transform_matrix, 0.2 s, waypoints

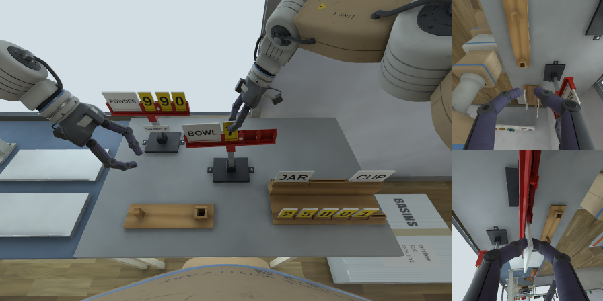R 479 -12 252, -13 43 -89, -99 -4 13, 0, tips 0 -6 145, 0 9 147. L 347 217 281, -8 -50 -86, 100 -3 -8, 20, tips 0 19 146, 0 -18 146. Base. Head 0 53. Camera 93 2 647, 60 0 -80, 0 -100 0
right matrix: -0.020 -0.991 -0.130 0.479 -0.901 -0.039 0.433 -0.012 -0.434 0.126 -0.892 0.252; gripper: 0.000; thumb: 0.000 -0.006 0.145; index: 0.000 0.009 0.147
left matrix: -0.016 0.997 -0.081 0.347 0.863 -0.027 -0.504 0.217 -0.504 -0.078 -0.860 0.281; gripper: 0.020; thumb: 0.000 0.019 0.146; index: 0.000 -0.018 0.146
base: 0.000 0.000 0.000
head: -0.001 0.926

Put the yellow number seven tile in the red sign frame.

right matrix: -0.021 -0.992 -0.128 0.480 -0.901 -0.037 0.432 -0.012 -0.433 0.124 -0.893 0.250; thumb: 0.000 -0.007 0.145; index: 0.000 0.010 0.147
left matrix: -0.016 0.997 -0.082 0.347 0.864 -0.027 -0.502 0.217 -0.503 -0.079 -0.861 0.281
